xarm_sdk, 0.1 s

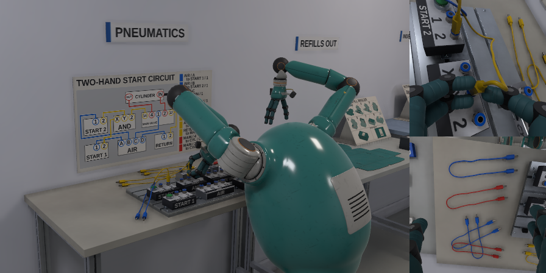R 320 -376 1109, 0 0 -100, 0 100 0, 126, tips 0 -75 146, 12 74 147, -12 74 147. L 452 62 926, 52 48 -71, 83 -48 28, 7, tips 0 13 129, 12 -10 131, -12 -12 129. Base. Camera -709 1297 1489, 64 -73 -24, -75 -66 2
right.set_servo_cartesian([320.4, -375.7, 1108.9, 180.0, 0.0, 180.0])
right.set_gripper_position(850)
right.move_thumb(0.0, -74.9, 145.6)
right.move_index(11.5, 73.6, 146.7)
right.move_middle(-11.5, 73.6, 146.7)
left.set_servo_cartesian([451.8, 61.7, 925.9, 158.2, -39.9, 74.7])
left.set_gripper_position(46)
left.move_thumb(0.0, 12.9, 128.7)
left.move_index(11.5, -10.4, 131.0)
left.move_middle(-11.5, -11.8, 129.1)
base.move(0.0, 0.0, 0.0)

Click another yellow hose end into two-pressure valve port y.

right.set_servo_cartesian([320.6, -375.7, 1108.7, 180.0, 0.0, 180.0])
left.set_servo_cartesian([452.8, 61.4, 925.9, 158.1, -39.9, 74.8])
left.set_gripper_position(0)
left.move_thumb(0.0, -3.1, 117.7)
left.move_index(11.5, 5.1, 120.0)
left.move_middle(-11.5, 2.7, 121.7)
